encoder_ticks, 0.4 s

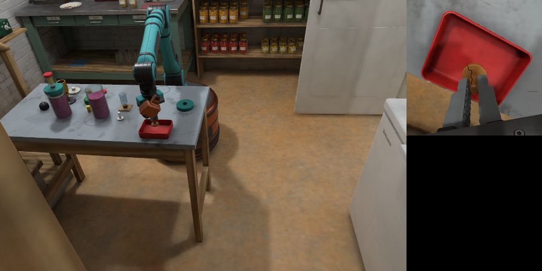R joints -5 24 76 0 80 -32, 892 69 887, 0 0 -100, -60 80 0, 11. Base. Camera 2002 437 1674, -78 -10 -62, -9 99 -6
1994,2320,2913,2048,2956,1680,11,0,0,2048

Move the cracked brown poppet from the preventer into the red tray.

1994,2326,2954,2048,2908,1680,8,0,0,2048
